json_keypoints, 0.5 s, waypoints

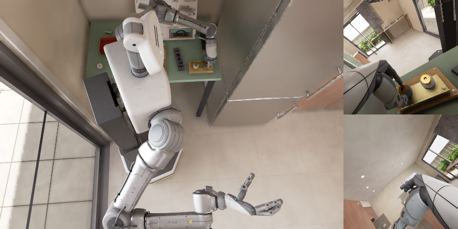R 312 -531 470, 96 24 13, 18 -91 37, 104, tips 9 -10 133, 25 112 135, 7 113 135, -11 113 131. L 558 258 60, 0 0 -100, 18 98 0, 18, tips 15 -27 134, 16 -75 136, 7 -46 80, -11 -43 71. Base. Camera -22 -415 1263, 16 32 -93, 92 -39 2
{"right": {"points": [197.0, -560.2, 453.4, 301.5, -475.0, 446.7, 323.3, -587.9, 492.3], "thumb": [8.8, -9.9, 133.1], "index": [24.9, 112.2, 134.9], "middle": [6.5, 112.7, 135.3], "ring": [-11.4, 113.1, 131.3]}, "left": {"points": [558.1, 258.1, 180.0, 561.6, 276.1, 60.0, 554.8, 239.2, 60.1], "thumb": [14.6, -26.7, 134.1], "index": [16.3, -74.5, 135.6], "middle": [6.7, -46.5, 79.9], "ring": [-10.8, -43.5, 71.2]}, "base": [0.0, 0.0, 0.000]}

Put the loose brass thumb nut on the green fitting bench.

{"right": {"points": [197.2, -560.0, 453.3, 301.7, -474.8, 446.7, 323.4, -587.6, 492.4]}, "left": {"points": [558.9, 257.2, 180.4, 561.4, 271.5, 60.4, 556.6, 244.1, 60.3], "thumb": [16.0, -33.2, 134.1], "index": [16.9, -65.4, 135.7], "middle": [6.2, -46.9, 79.3], "ring": [-10.8, -43.5, 70.5]}}
